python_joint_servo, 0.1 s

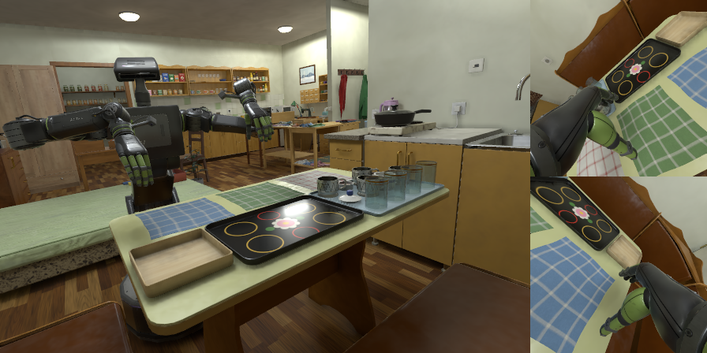R joints 90 38 -82 105 61 -77 57, 534 -104 149, 0 -1 -100, 98 20 0, 96, tips 15 -12 123, 21 106 124, 4 106 125, -13 106 122, -28 104 102. L joints 65 59 -34 110 64 -97 34, 493 323 225, 0 0 -100, -100 0 0, 96, tips 15 12 123, 21 -106 124, 4 -106 125, -12 -106 122, -28 -104 102. Torso joints 291. Base. Camera 1454 -180 328, -85 47 -23, 50 86 -7
right.servo_j([1.569, 0.663, -1.434, 1.837, 1.058, -1.345, 1.000])
right.gripper.move(0.096)
right.move_thumb(0.015, -0.012, 0.123)
right.move_index(0.021, 0.106, 0.124)
right.move_middle(0.004, 0.106, 0.125)
right.move_ring(-0.013, 0.106, 0.122)
right.move_little(-0.028, 0.104, 0.102)
left.servo_j([1.139, 1.031, -0.588, 1.913, 1.118, -1.700, 0.598])
left.gripper.move(0.096)
left.move_thumb(0.015, 0.012, 0.123)
left.move_index(0.021, -0.106, 0.124)
left.move_middle(0.004, -0.106, 0.125)
left.move_ring(-0.012, -0.106, 0.122)
left.move_little(-0.028, -0.104, 0.102)
torso.move(0.291)
base.move(0.000, 0.000, 0.000)

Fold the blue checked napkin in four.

right.servo_j([1.563, 0.663, -1.436, 1.838, 1.052, -1.341, 1.003])
right.gripper.move(0.094)
right.move_thumb(0.015, -0.006, 0.125)
right.move_index(0.021, 0.102, 0.125)
right.move_middle(0.004, 0.102, 0.125)
right.move_ring(-0.013, 0.103, 0.122)
right.move_little(-0.028, 0.102, 0.103)
left.servo_j([1.129, 1.002, -0.606, 1.934, 1.091, -1.700, 0.632])
left.gripper.move(0.094)
left.move_thumb(0.015, 0.006, 0.125)
left.move_index(0.021, -0.102, 0.125)
left.move_middle(0.004, -0.103, 0.125)
left.move_ring(-0.012, -0.103, 0.122)
left.move_little(-0.028, -0.102, 0.103)
